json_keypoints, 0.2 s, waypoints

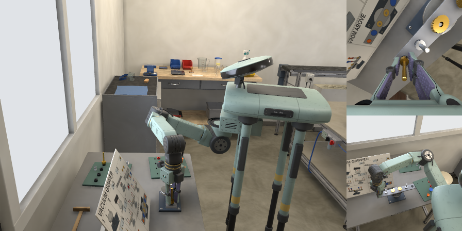R 375 461 120, 0 0 -100, -56 -83 0, 20. Base. Camera 183 1428 860, 19 -91 -36, -98 -21 4
{"arm": {"points": [374.4, 460.6, 239.9, 385.8, 477.3, 120.0, 363.4, 444.6, 119.9]}, "base": [0.0, 0.0, 0.000]}

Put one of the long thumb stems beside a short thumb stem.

{"arm": {"points": [374.2, 460.6, 239.0, 389.7, 483.7, 119.1, 359.2, 438.2, 118.9]}}
